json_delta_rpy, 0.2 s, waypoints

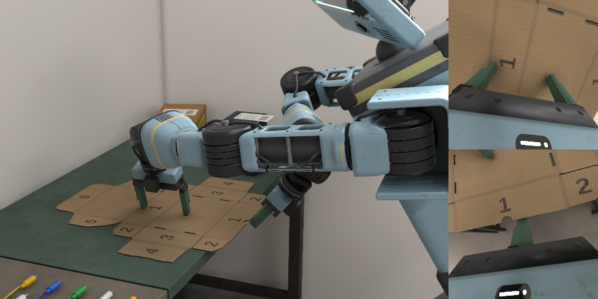R 435 -34 -5, 64 -2 -77, -3 -100 0, 0. L 657 5 17, -1 -30 -95, -100 3 0, 105. Base. Camera -55 1475 680, 34 -89 -30, -94 -35 -1

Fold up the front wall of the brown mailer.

{"right": {"position": {"x": 2.0, "y": 0.1, "z": -1.0}, "rotation": {"roll": 0.1, "pitch": 0.1, "yaw": 0.0}, "grip": 0.01}, "left": {"position": {"x": -1.3, "y": -1.5, "z": -10.5}, "rotation": {"roll": 0.0, "pitch": 0.3, "yaw": -0.1}}, "base": {"forward": -0.1, "left": 0.0, "turn_left": 0.0}}
